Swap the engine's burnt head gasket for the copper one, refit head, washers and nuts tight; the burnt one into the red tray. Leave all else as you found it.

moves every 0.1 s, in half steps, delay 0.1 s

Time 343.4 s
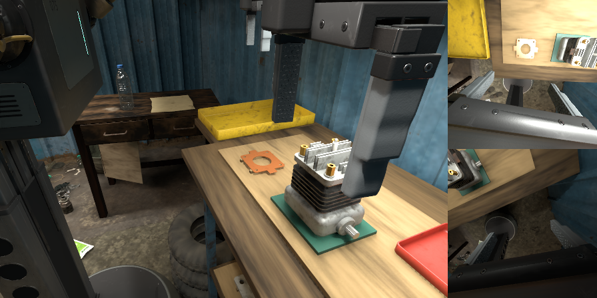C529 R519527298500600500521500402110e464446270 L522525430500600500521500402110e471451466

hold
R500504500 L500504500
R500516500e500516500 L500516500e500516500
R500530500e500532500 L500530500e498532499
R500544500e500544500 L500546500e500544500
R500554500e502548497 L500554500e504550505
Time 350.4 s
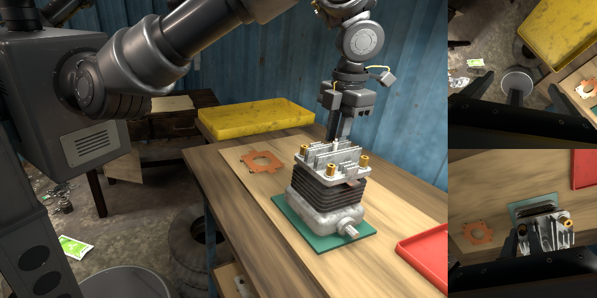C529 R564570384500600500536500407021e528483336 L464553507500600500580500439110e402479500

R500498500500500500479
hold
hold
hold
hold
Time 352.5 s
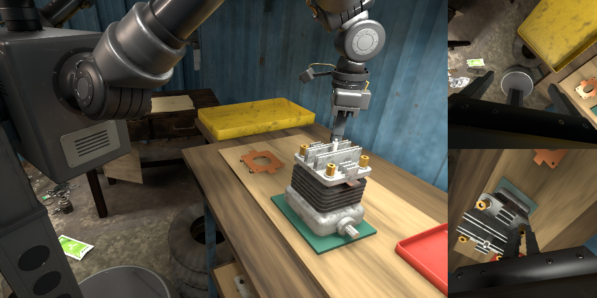C529 R565570384500600500521500598013e522472344 L464553507500600500580500439110e402479500

R497500501500386500500e502502497
R497500501500384500500e500500500
R497500501500384500500e501504498
R497500501500386500500
R497500501500384500500e504504498
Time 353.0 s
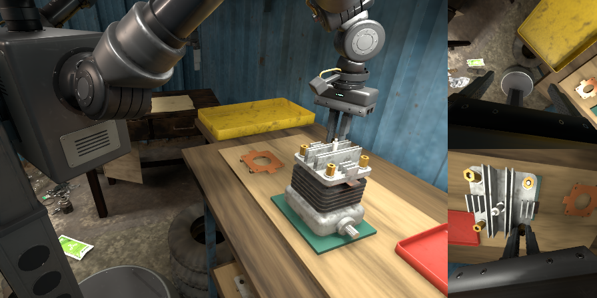C529 R565570384500600500427500569013e522472344 L464553507500600500580500439110e402479500

R497500501500386500500
R498500499500386500500e503502499
R498500499500384500500e503504499
R500500500500394500510
R500500500498430499506
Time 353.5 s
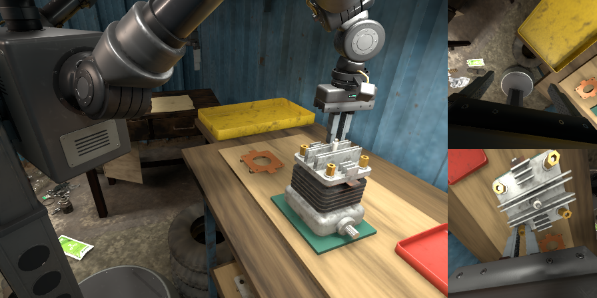C529 R564570384500600500404500474013e522472343 L464553507500600500580500439110e402479501

hold
R500500500500496500500
R500496500
R498480499e496500491
R498464499500508500500e495500485
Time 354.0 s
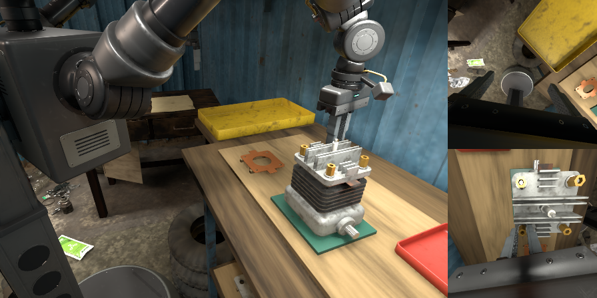C529 R564570384500600500416500445019e521471345 L464553507500600500580500439110e402479501

R499470502500544500500e501508484
R499488502500586500500
R500500500500608500500
R503500499500612500500
R500500500500612500500
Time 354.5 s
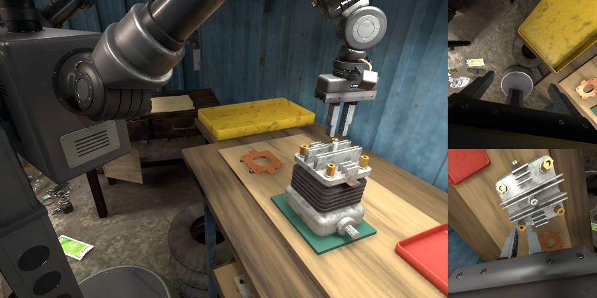C529 R564565384500600500400500493019e522473341 L464553507500600500580500439110e402479500

R497500501500614500500
R498500499500614500500
R500500500500612500500
R500500500500612500500
R500500500500612500500
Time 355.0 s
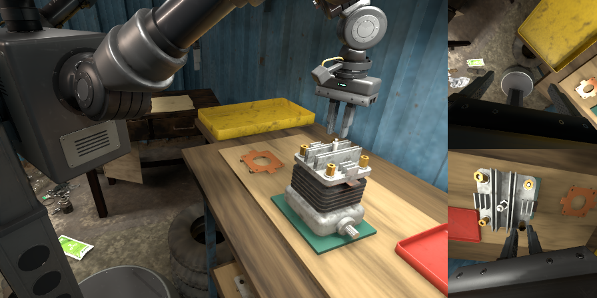C529 R564565384500600500440500580019e525477338 L464553507500600500580500439110e402479500

R500500500500614500500
R497500501500614500500
R498500499500614500500e503502499
R500500500500612500500e495490504
R500500500500612500500e495490504
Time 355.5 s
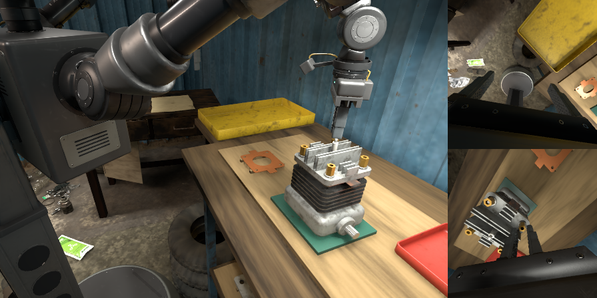C529 R564565384500600500536500593019e526481336 L464553507500600500580500439110e402479500

R499498502500612500500
R499498502500612500500e500502500
R500500500500612500500e499498502
R500500500500614500500
R498498499500612500500e497496501
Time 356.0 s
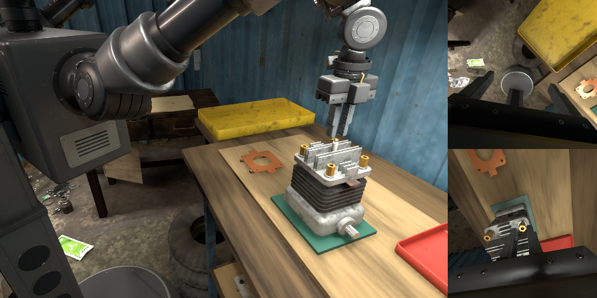C529 R564565384500600500598500519019e526480337 L464553507500600500580500439110e402479500

R498500499500612500500
R500498500500614500500
R500500500500612500500e499498502
R500500500500612500500
R500500500500612500500e502502497
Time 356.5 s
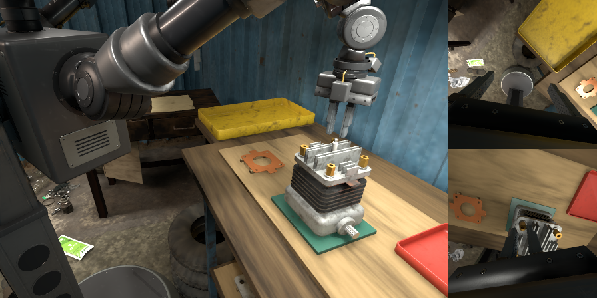C529 R564565384500600500569500427019e526480337 L464553507500600500580500439110e402479500

R500502500501606498500
R500520500501568498500
R498536499
R500528500
hold
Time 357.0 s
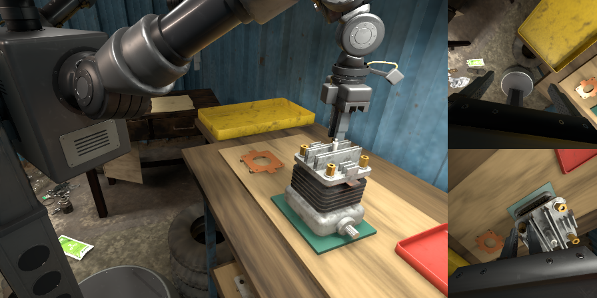C529 R564569384501600500505500400019e528484335 L464553507500600500580500439110e402479501

R500500500500500500500
R498498499500500500481
hold
hold
hold
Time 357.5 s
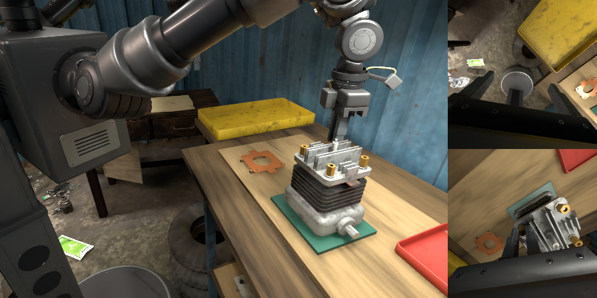C529 R564570384500600500505500400014e529484335 L464553507500600500580500439110e402479501

hold
hold
R500500500500456500500
R500500500500410500500
R500500500500390500500
R500500500500388500500
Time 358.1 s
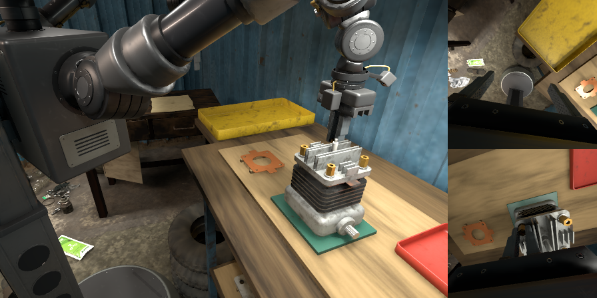C529 R564570384500600500544500410013e528483336 L464553507500600500580500439110e402479501

R499500502500386500500
R499500502498386499500
R499500502498386499500
R499500502500386500500
R499500502500386500500
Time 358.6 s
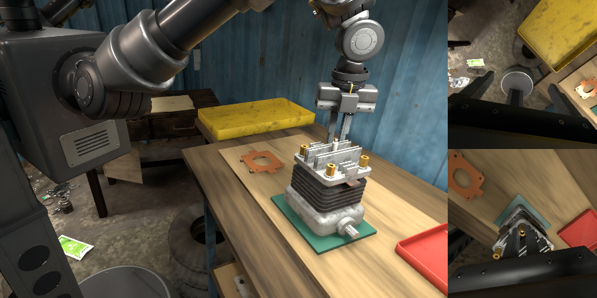C529 R564570384500600500599500489013e526479338 L464553507500600500579500439110e402479501

R499500502500388500500
R498500503500388500500e487476520
R498500503498388499500 L499500502
R499500502498386499500
R497500501500386500500 L499500502
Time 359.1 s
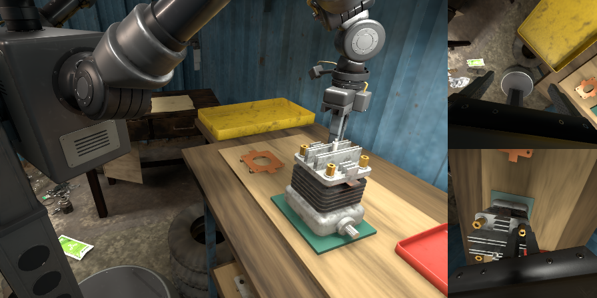C529 R565570384501600500563500578013e523474342 L464553507500600500579500439110e402479501

R497500501500388500500e498496503
R497500501499386502500
R497500501499388502500e502502501
R497500501500388500500e501504498
R497500501500386500500e500502500
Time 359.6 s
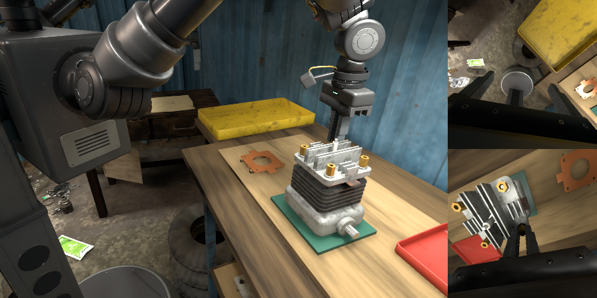C529 R565570384500600500468500595013e522471344 L464553507500600500580500439110e401479501

R497500501500386500500e501502498
R497500501500388500500
R497500501500388500500e504504498
R498500499500388500500
R498500499500386500500e503504499
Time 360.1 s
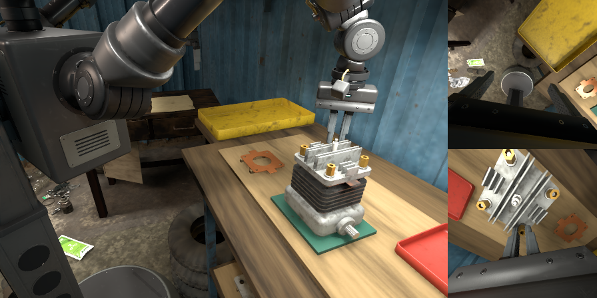C529 R564570384500600500403500524013e522471344 L464553507500600500580500439110e401479501

R498500499500386500500e503504499
R500500500498394499510
R500500500498432499506
R500500500500474500500
hold
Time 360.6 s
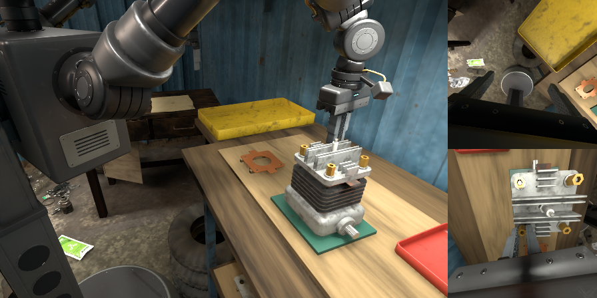C529 R564570384500600500416500446022e521471345 L464553507500600500580500439110e401479501

R500496500
R498480499e498502492
R498466499500508500500e497502486
R499472502500544500500e502508485
R500488500500586500500e510514488
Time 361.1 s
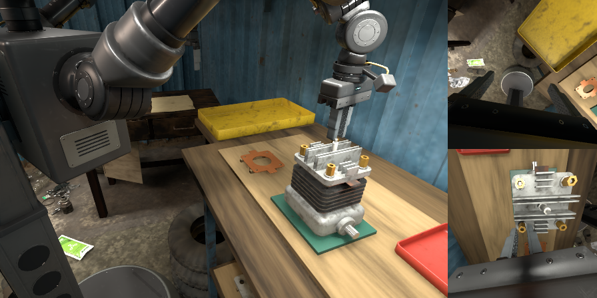C529 R564565384500600500413500450019e521471343 L464553507500600500580500439110e401479501

R500500500500608500500e513520487
R502502501500614500500
R500502500500614500500
R498498499500612500500
R497498501500612500500
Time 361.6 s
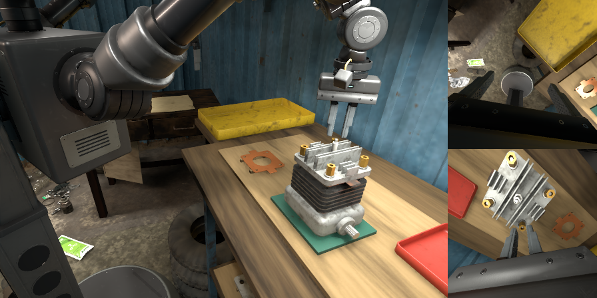C529 R564565384500600500409500542019e523475339 L464553507500600500580500439110e401479500

R500500500500614500500
R500502500500614500500e507510497
R500500500500614500500
R500498500500612500500
R499500502500612500500
